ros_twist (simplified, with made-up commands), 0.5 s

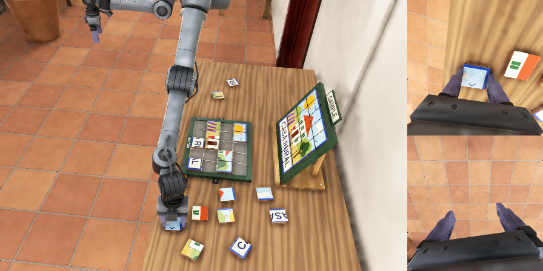R 540 -293 945, 0 0 -100, 0 100 0, 94. L 154 812 858, 0 0 -100, -100 10 0, 54. Base. Camera 134 1420 1873, -8 -70 -71, -100 8 3

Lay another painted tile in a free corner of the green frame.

right_twist: {linear: {x: 0.000, y: 0.000, z: 0.000}, angular: {x: 0.00, y: 0.00, z: 0.00}}
right_gripper: {position: 0.094}
left_twist: {linear: {x: -0.016, y: -0.013, z: 0.052}, angular: {x: 0.00, y: 0.00, z: -0.11}}
left_gripper: {position: 0.044}
cmd_vel: {linear: {x: 0.000, y: 0.000}, angular: {z: 0.000}}
